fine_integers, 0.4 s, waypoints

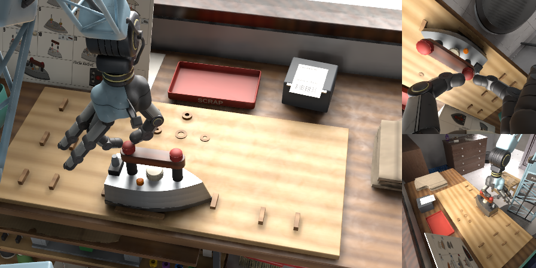R 510 -228 166, 0 2 -100, -28 96 2, 14, tips 0 -20 158, 30 125 157, 0 18 160, -30 124 158. Base. Camera -401 -324 1088, 71 -5 -71, -8 -100 -2
51031,-22801,16586,4503,-31073,-250,1432,0,-1976,15803,3034,12498,15674,0,1786,16025,-3034,12372,15795,0,0,0

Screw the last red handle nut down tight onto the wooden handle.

50969,-22889,15746,11588,-29150,-247,1450,0,-2019,15849,3034,12502,15705,0,1725,16002,-3034,12505,15698,0,-2,-1
